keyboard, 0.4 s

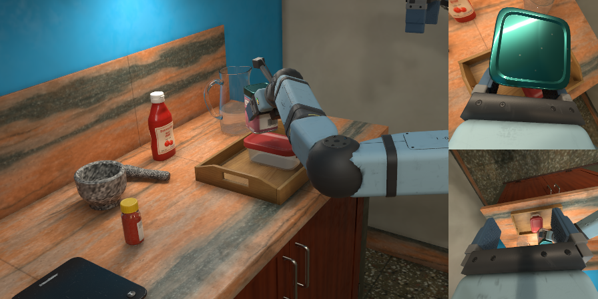R 426 229 1124, 0 100 0, -58 0 -81, 94. L 80 462 1258, -27 62 73, 94 0 35, 73. Camera 647, -3 41 91, 100 6 0

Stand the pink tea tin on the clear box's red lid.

L> d28 f21 w15 e6 x15
